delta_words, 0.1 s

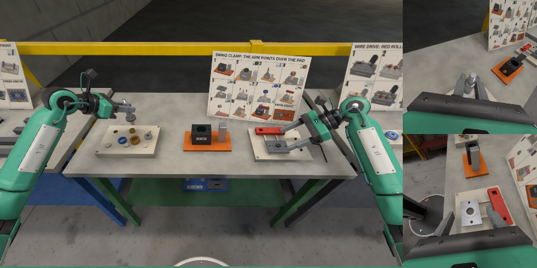R 325 470 429, -75 66 2, 3 -1 100, 78. L -273 393 516, 57 57 59, 72 0 -69, 21. Base. Head 0 46. Camera 1374, 0 72 69, 100 0 0

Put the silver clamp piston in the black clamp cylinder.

R right 0 L right 53 up 16 near 5 tipaway 0 close 21 B500500500
